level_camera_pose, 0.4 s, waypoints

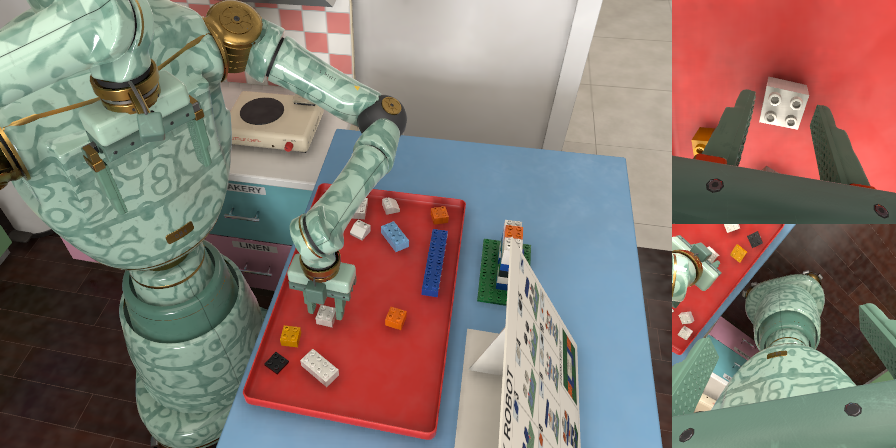R -244 491 552, 0 100 0, -74 0 -67, 110. L -75 927 658, 0 100 0, 96 0 -29, 44. Base. Camera 964, -4 73 69, 100 6 0
R439623388500600500426500433110 L481732414500600500596500471044 B500500500

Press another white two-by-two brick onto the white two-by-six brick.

L481735414500600500596500471044
